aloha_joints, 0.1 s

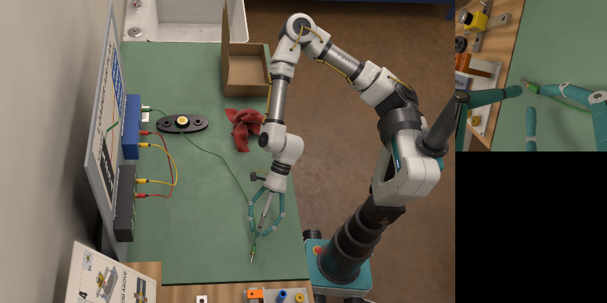R joints 115 26 -123 120 -116 18 42, 433 151 59, 22 70 -68, -20 -65 -73, 29, tips 0 -21 200, 18 10 199, -18 10 199. Torso joints 349. Camera 591 759 1314, -3 -59 -81, -100 -6 7
[2.012, 0.448, -2.149, 2.092, -2.021, 0.306, 0.725, 0.16, 0.000, -0.021, 0.200, 0.018, 0.010, 0.199, -0.018, 0.010, 0.199, 0.349]

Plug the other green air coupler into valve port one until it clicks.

[1.991, 0.425, -2.187, 2.063, -2.019, 0.254, 0.674, 0.17, 0.000, -0.021, 0.200, 0.019, 0.011, 0.199, -0.018, 0.010, 0.199, 0.349]
